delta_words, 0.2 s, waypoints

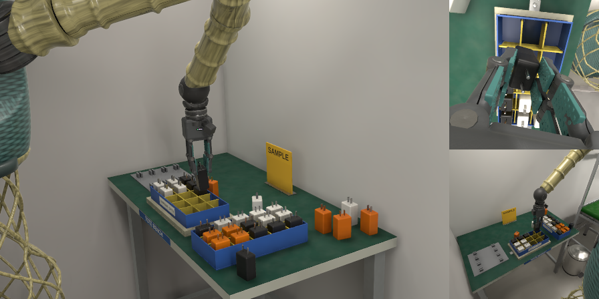R -98 502 1485, 1 100 -2, -96 0 -29, 30. Base. Camera 674, -2 29 96, 100 5 0

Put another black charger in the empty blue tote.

R left 34 down 8 away 41 ccw 9 tipleft 1 close 11 B500500500
